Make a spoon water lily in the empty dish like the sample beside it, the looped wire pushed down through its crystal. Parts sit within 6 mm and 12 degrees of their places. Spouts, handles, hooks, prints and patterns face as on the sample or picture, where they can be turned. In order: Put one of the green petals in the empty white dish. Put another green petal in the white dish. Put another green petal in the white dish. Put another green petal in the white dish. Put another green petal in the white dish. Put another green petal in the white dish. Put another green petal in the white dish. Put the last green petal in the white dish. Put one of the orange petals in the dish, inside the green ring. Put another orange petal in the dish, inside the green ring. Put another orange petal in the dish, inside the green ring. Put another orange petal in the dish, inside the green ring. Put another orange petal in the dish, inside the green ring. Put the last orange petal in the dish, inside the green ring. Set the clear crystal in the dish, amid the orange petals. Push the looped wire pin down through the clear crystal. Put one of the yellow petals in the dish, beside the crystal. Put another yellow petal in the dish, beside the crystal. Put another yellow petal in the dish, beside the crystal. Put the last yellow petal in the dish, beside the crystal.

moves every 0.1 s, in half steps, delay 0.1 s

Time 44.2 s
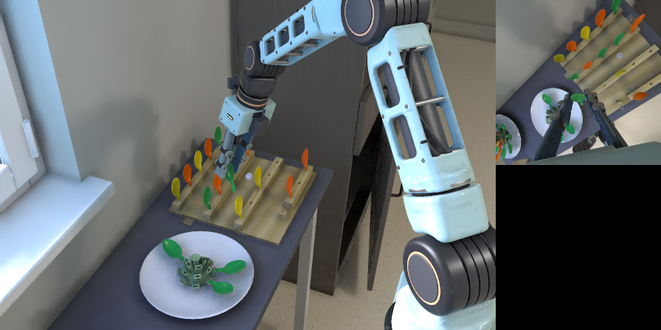C539 R490701497475597501574518565030e547583436

R475502476482528484500
R474502475482528484500
R471500474482528484500
R471500474483530485500
R473504473483530485500
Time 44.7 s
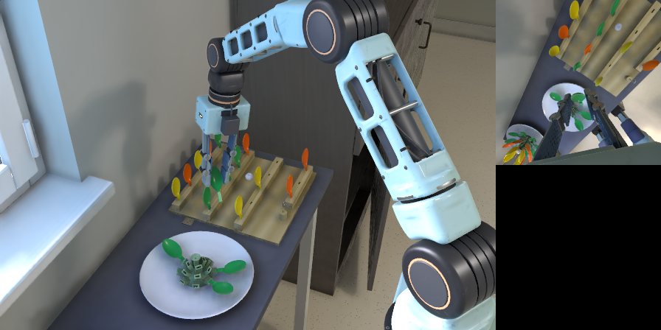C539 R483701490489599488590514540030e534588436

R473508473483530485500
R473518473483530485500
R474546475481526487500
R478574479479522486500
R486590486480516491500
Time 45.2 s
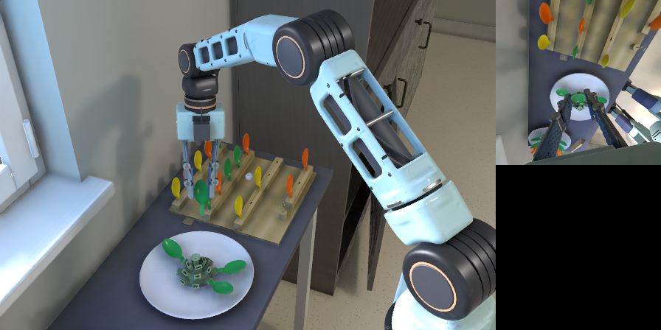C539 R475706483499597474599505512030e524599439

R492594491482510494500
R497578497487504497500
R500560500493500501500
R500534500496500501500
R499514498
